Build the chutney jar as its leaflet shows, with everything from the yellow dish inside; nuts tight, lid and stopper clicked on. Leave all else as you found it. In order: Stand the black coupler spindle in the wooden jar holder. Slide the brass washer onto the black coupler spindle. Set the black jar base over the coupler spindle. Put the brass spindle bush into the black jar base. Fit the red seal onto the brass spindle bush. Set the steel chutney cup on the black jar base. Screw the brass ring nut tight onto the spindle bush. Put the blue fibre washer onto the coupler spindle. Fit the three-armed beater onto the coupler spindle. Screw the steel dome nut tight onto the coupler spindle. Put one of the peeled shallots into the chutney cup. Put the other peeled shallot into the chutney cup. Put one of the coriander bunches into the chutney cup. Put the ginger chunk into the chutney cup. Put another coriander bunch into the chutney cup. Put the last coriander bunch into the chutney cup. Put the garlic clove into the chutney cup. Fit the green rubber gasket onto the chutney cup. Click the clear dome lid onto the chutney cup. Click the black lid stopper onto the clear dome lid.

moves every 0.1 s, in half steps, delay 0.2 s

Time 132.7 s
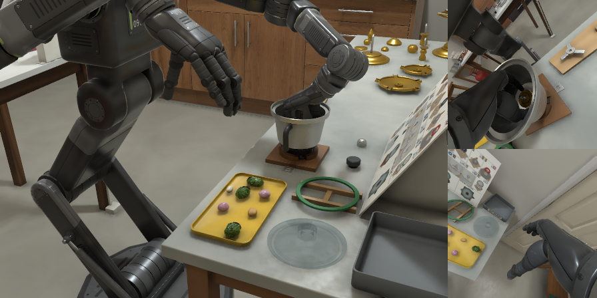C527 R488566423500600500590500457096t515488623i521606624m504606625r487607622l472604602e397552423 L542629522497600494596501472031t515485624i516424626m506455563r490457556l478458551e539561582

L497498500499382501500r500502506l501502506
L497498500499384501500m500500506r500500504l500501504
L499498501497386500500m500500506r500500503e501488603
L500496500499390499500r500500502l500500502e501464583
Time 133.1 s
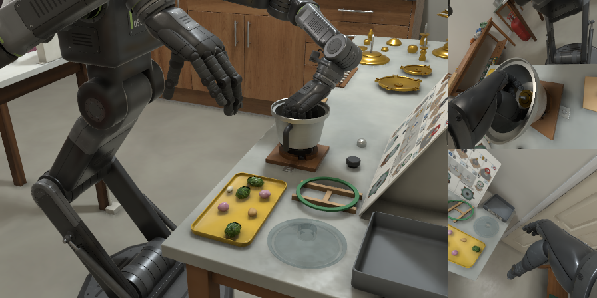C527 R488566423500600500590500457096t515488623i521606624m504606625r487607622l472604602e396552423 L543630521503600495586501551030t515484624i516422626m506456569r490459561l478460555e541562604

L500496500499408499500m500500503
L497496500497430500500r500500502e503460531
L499500501497444500500r500500502l500500502
L499498501499448499500r500500502e506458506
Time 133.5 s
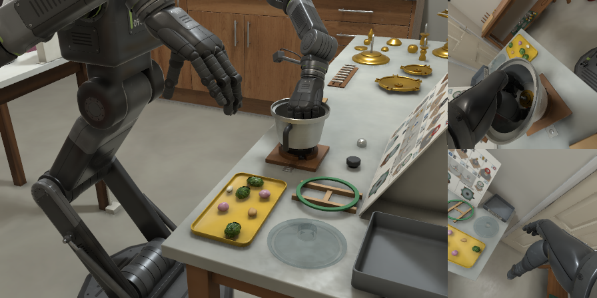C527 R488566423500600500590500457096t515488623i521606624m504606625r487607622l472604602e396551423 L543629521506600497542500591030t515484624i516422626m506456574r490459563l478460557e542556615

L499498501500446500500r500500502
L499498501499446501500l501500501
L499498501499444501500l501501501
L500498503500444500500
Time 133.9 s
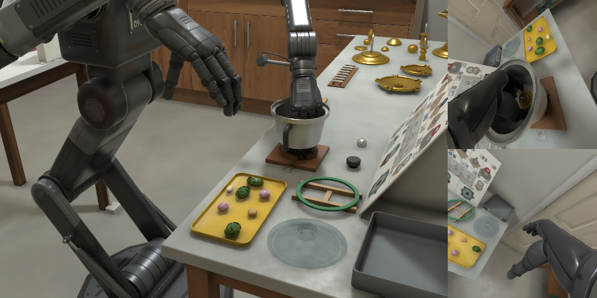C527 R488566423500600500590500457096t515488623i521606624m504606625r487607622l472604602e397552423 L543629521507600499501500600030t515484624i516422626m506456574r490459566l478460559e542550617

L501498501501434499500
L503498500499414499500e492554483
L503498500499396499500
L503498500499386499500
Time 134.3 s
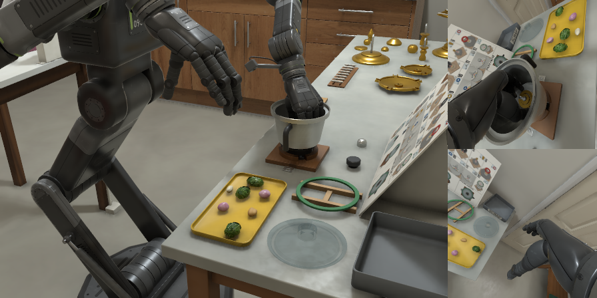C527 R488566423500600500590500457096t515488623i521606624m504606625r487607622l472604602e397552423 L543630522506600503456500590030t515484624i516422626m506456574r490459566l479461560e541559617

L501498501501384499500e492552412
L501498501501384499500t501499500
L501498501501402499500
L499500504503442500500
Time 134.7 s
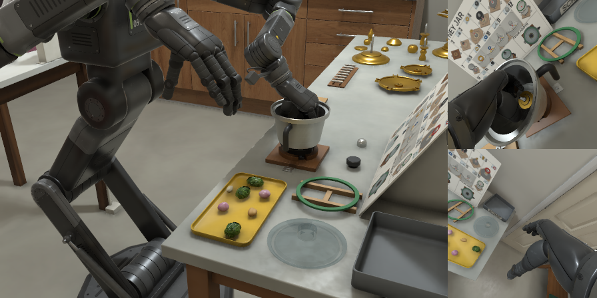C527 R488566423500600499590500457096t515488623i521606624m504606625r487607622l472604602e396552423 L544629522503600505405501531031t514485624i516422626m506456574r490459566l479461560e539570603

L499500504503480500500
hold
hold
hold
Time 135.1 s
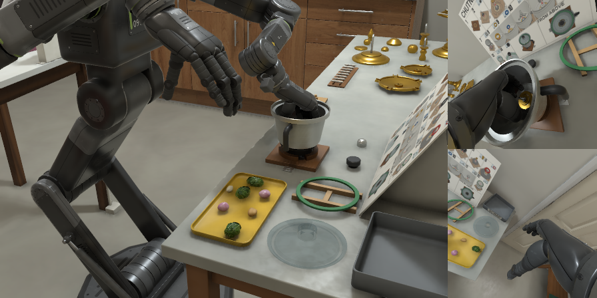C527 R488566423500600499590500457096t515488623i521606624m504606625r487607622l472604602e397552423 L543629522501600507400501505031t515485625i516422626m506456574r490459566l479461560e537573597

hold
L501498501500504500500t500495500i499505500e503492500
L501498501500508500500e504490504
L500498503500516500500t500499500i500506500e506488511
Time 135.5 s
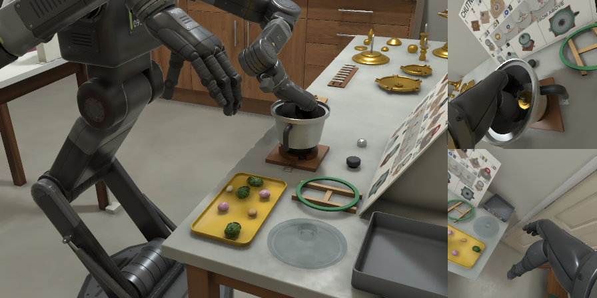C527 R488566423500600500590500457096t515488623i521606624m504606625r487607622l472604602e397552423 L543629522501600507400501506030t515484625i515423626m506456574r490459566l479461560e537573597

L500500503500530500500t500496499i500503499
L499500501500564500500t500491498i501507498m500500498r500500498l500500498
L499498501499594501500t501486497i502512497m500500497r500500497l501500497e513462578
L499498504499612501500t500486498m500500497
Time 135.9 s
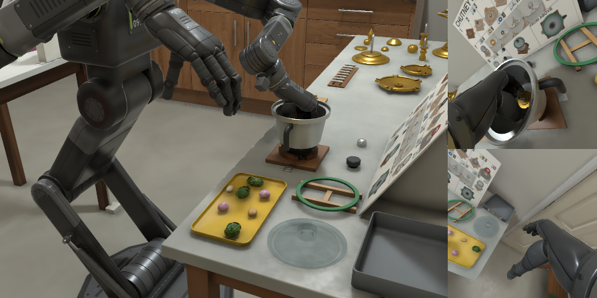C527 R488566423500600500590500457096t515488623i521606624m504606625r487607622l472604602e397552423 L543630521503600507405501530025t516482624i515428625m506456574r490459566l479461559e539570602

L499496504499616501500t500485498i501512498m500500497r500500497l501499497e508444579
L499498501497608500500m500500497r500500497
L499498501499598501500i501513498m500500497l500500498e511430525
L499498501499584501500m500500497r500500497l500500498
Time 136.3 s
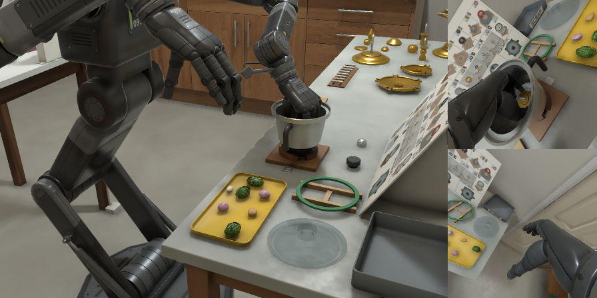C527 R488566423500600499590500457096t515488623i521606624m504606625r487607622l472604602e397552423 L543630521507600503453500588024t516481624i515428625m506456569r490459562l479460556e541560617

L501496501497566500500m500500497l500500498e511432486
L501498501497554500500
L501498501499548501500m500500497r499499497l500499498
L503498500500548500500e503490486
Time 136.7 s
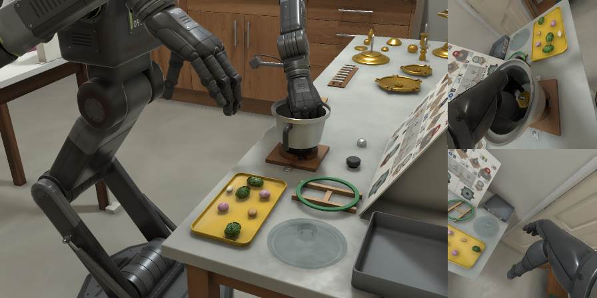C527 R488566423500600499590500457096t515488623i521606624m504606625r487607622l472604602e396552423 L543630522507600499500500600024t516481624i515429625m506456566r491460559l479460553e543546616

L503498500500552500500e497534503
L501498501499558501500t498485497m500499498r500499499l500499499
L501498501499564501500
L501498501499572501500
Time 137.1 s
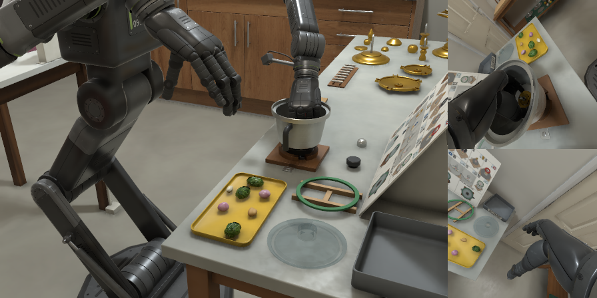C527 R488566423500600499590500457096t515488623i521606624m504606625r487607622l472604602e396552423 L543630522507600497535500594024t517481625i515429625m506456563r490459557l478459552e543550615

L501498501500590500500
L500498500500608500500e500528415
L500498500500616503500t497487497i502512497r500499499
L500498500500616503500e492506384
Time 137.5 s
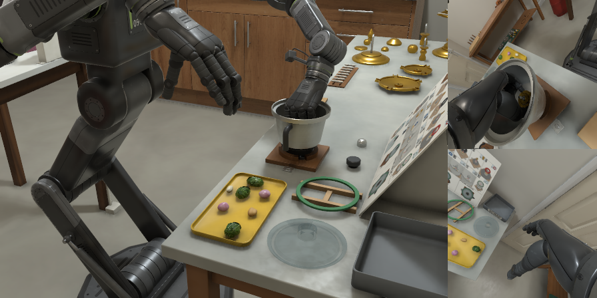C527 R488566423500600499590500457096t515488623i521606624m504606625r487607622l472604602e396552423 L543630522504600494582500557024t517481624i515428626m506455562r490458556l478458551e542558606

L500498500501618501500
L499496499500620500500
L497496500500620500500i501514497e473492391
L499496501501616499500
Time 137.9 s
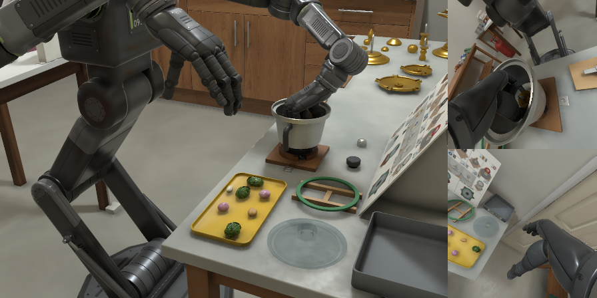C527 R488566423500600499590500457096t515488623i521606624m504606625r487607622l472604602e396552423 L543630522498600493598501479024t516480624i516427625m506455562r490457556l478458551e540559583

L500496500501618499500e473480419
L500496500503608500500
L497496500503568500500
hold
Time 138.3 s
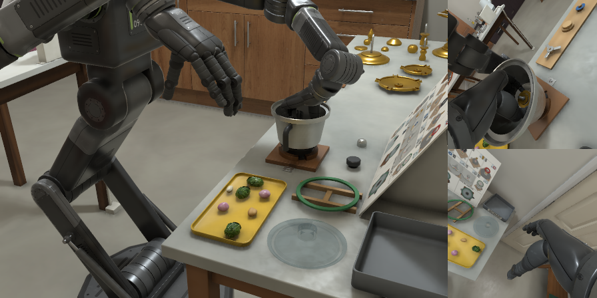C527 R488566423500600500590500457096t515488623i521606624m504606625r487607622l472604602e397552423 L543630522494600497554501416024t515480624i516428625m506455562r490457556l478458551e535556568

L497496503500506500500
hold
hold
Lt500487498i501513497
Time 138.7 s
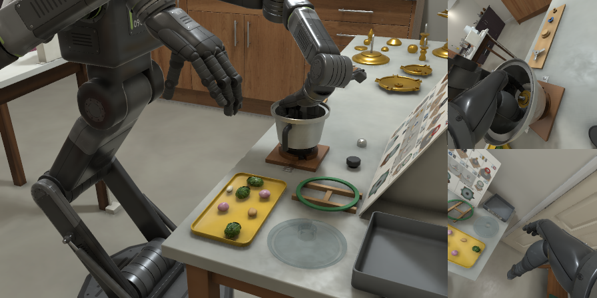C527 R488566423500600500590500457096t515488623i521606624m504606625r487607622l472604602e397552423 L543630522493600498544501410024t515480624i516428625m506455562r490457556l478458551e535555567

L497496500500496500500t500494499i500506499
L499496501500490500500t500501500i500499500
L499498501500482500500
L497498503500470500500t500502500i500499500
L497498503499438499500t500502500i500499500e511508525
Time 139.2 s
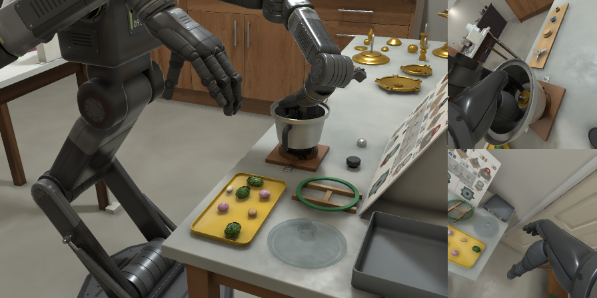C527 R488566423500600499590500457096t515488623i521606624m504606625r487607622l472604602e397552423 L543630522493600498549502413026t515482624i516426625m506455562r490457556l478458551e534556567

L497498503499406499500t500502500i500498500
L500498503497386500500t500502500e527512572
L500498503499384501500t500501500m500500501r500500501l500500501
L500498503499382501500i500499500m500501506r500500503e525506602
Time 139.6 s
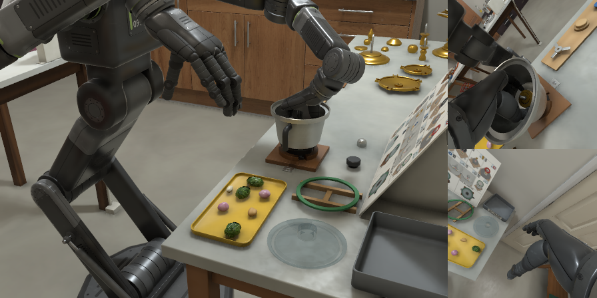C527 R488566423500600500590500457096t515488623i521606624m504606625r487607622l472604602e397552423 L542630522496600495588501453029t515484624i516424625m506455562r490457556l478458551e538558576

L496498501499384501500r500501504
L497496500500384500500m500500506r500501502l501503504e514494616
L497498500500382500500m500500506r500503504l500501503
L500498500497384500500i499499500r500502504l501502504e504480600
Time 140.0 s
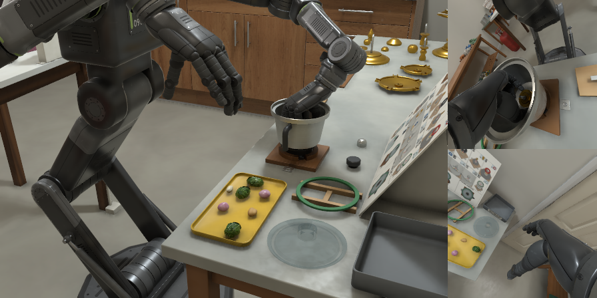C527 R488566423500600500590500457096t515488623i521606624m504606625r487607622l472604602e396551423 L543630522501600494598501522030t515484624i516423625m506456568r490458559l478459552e541559592

L499498501496392499500m500501504l500500505e501462583
L499496501497412500500m500500502r500500502
L497496500497436500500r500500502l500500502e503454523
L500498500499450499500r500500502l501500501
